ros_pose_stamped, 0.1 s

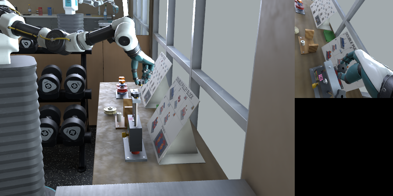R 517 -609 303, 0 0 -100, 91 42 0, 25, tips 15 26 124, 24 67 125, 6 65 125, -10 43 56, -22 42 51. Base. Camera 14 -1905 661, 36 88 -30, 93 -37 2
pose: {position: {x: 0.5170, y: -0.6090, z: 0.3031}, orientation: {x: -0.540, y: -0.842, z: 0.001, w: 0.002}}
gripper: {position: 0.0247}
thumb: {thumb_x: 0.0155, thumb_y: 0.0265, thumb_z: 0.1240}
index: {index_x: 0.0242, index_y: 0.0673, index_z: 0.1252}
middle: {middle_x: 0.0063, middle_y: 0.0650, middle_z: 0.1253}
ring: {ring_x: -0.0104, ring_y: 0.0428, ring_z: 0.0558}
little: {little_x: -0.0219, little_y: 0.0420, little_z: 0.0509}
base: {forward: 0.0000, left: 0.0000, turn_left: 0.000}

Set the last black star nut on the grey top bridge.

pose: {position: {x: 0.5168, y: -0.6088, z: 0.3033}, orientation: {x: -0.540, y: -0.842, z: 0.000, w: 0.002}}
gripper: {position: 0.0098}
thumb: {thumb_x: 0.0165, thumb_y: 0.0406, thumb_z: 0.1201}
index: {index_x: 0.0222, index_y: 0.0579, index_z: 0.1228}
middle: {middle_x: 0.0065, middle_y: 0.0597, middle_z: 0.1233}
ring: {ring_x: -0.0105, ring_y: 0.0424, ring_z: 0.0560}
little: {little_x: -0.0214, little_y: 0.0419, little_z: 0.0510}
